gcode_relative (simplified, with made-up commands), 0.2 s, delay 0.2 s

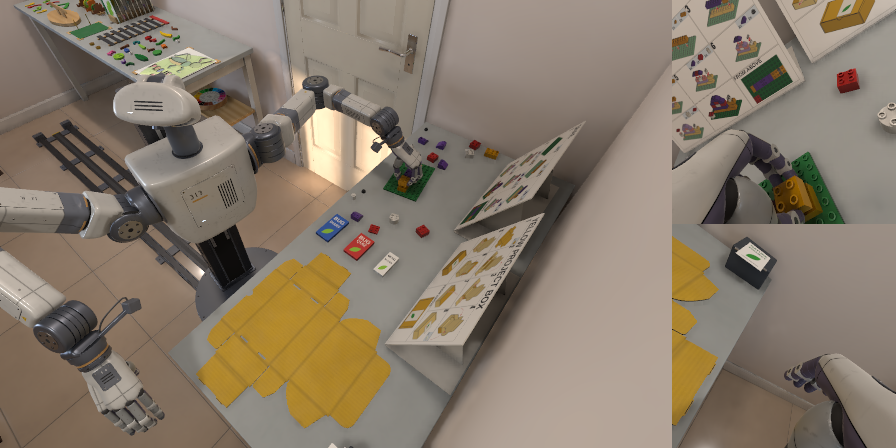R 462 -377 131, 0 0 -100, 100 0 0, 96, tips 15 -12 123, 21 106 124, 4 106 125, -13 107 122, -28 104 102. L 351 577 55, 0 -1 -100, -94 -35 0, 25, tips 15 -25 124, 25 -65 126, 6 -66 125, -10 -42 56, -22 -41 51. Base. Camera 882 -186 930, -48 40 -78, 66 75 -2

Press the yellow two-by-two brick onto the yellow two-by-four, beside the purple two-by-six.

T2 G91 G1 X-0.2 Y1.2 Z-1.3 A0.0 B0.0 C0.0 S10.5
